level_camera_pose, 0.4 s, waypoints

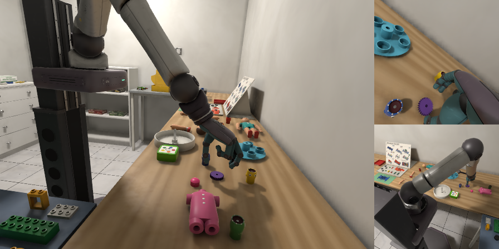R 111 263 512, 0 100 0, 99 0 -17, 58, tips 15 10 125, 24 83 126, 6 83 125, -10 40 67, -21 39 60. Base. Camera 1116, 2 29 96, 100 -6 0
R528566378500600500599500483058t500500500i500500500m500500500r500500500l500500500 B500500500

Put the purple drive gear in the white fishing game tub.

R527569378500600500599500483051t500505500i500495500m500495500
